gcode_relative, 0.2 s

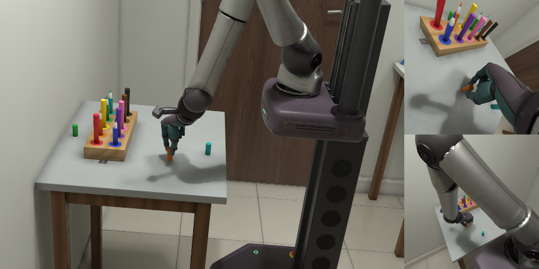R 421 92 44, 0 0 -100, 51 -86 0, 4, tips 15 33 124, 16 60 125, 6 44 70, -10 40 62, -21 40 56. Base. Camera 344 1515 790, -1 -90 -44, -100 -3 8

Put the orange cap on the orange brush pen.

G91 G1 X23.5 Y-7.5 Z32.9 A0.0 B0.0 C0.0 S0.0
M100 (index) 0.0 -1.0 -0.6
M100 (middle) 0.0 0.1 -1.5
M100 (ring) 0.1 -0.1 -1.4
M100 (little) -0.8 0.0 -1.0
